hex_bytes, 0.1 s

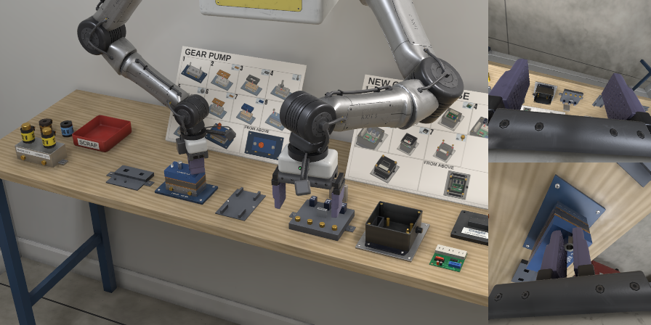R -181 1118 1882, 0 100 0, 27 0 -96, 12. L 81 792 1195, 0 100 0, -94 0 34, 94. Base. Camera 1206, -2 51 86, 100 4 0

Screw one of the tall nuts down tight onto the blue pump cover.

8008008007FF7FFACAFFF800800800800800800000800800800
